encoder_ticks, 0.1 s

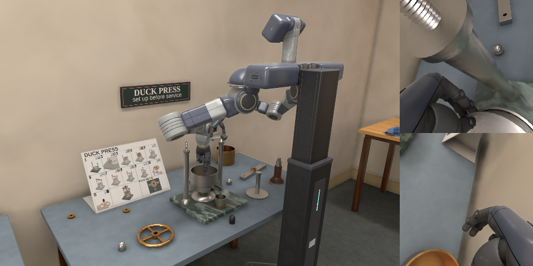R joints 22 62 -58 50 71 -79 -58, 599 -139 187, -5 -18 -98, 25 95 -19, 64, tips 15 7 125, 23 87 126, 6 86 125, -10 40 66, -22 39 60. L joints 68 70 -121 116 52 -53 16, 338 176 138, -19 19 -96, -67 69 27, 0, tips 15 -40 124, 24 -51 125, 6 -53 125, -10 -42 56, -22 -42 51. Torso joints 656. Base. Camera -728 1088 740, 74 -61 -28, -63 -78 2
2302,2750,1386,2620,2852,1151,1389,64,15,7,125,23,87,126,6,86,125,-10,40,66,-22,39,60,2820,2849,672,3372,2635,1449,2225,0,15,-40,124,24,-51,125,6,-53,125,-10,-42,56,-22,-42,51,656,0,0,2048

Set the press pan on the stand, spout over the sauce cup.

2302,2750,1387,2619,2852,1151,1388,64,16,7,125,23,87,126,6,86,125,-10,40,66,-22,39,60,2806,2844,671,3359,2633,1440,2230,0,22,-81,99,18,-30,114,5,-33,112,-10,-41,57,-21,-41,51,656,0,0,2048
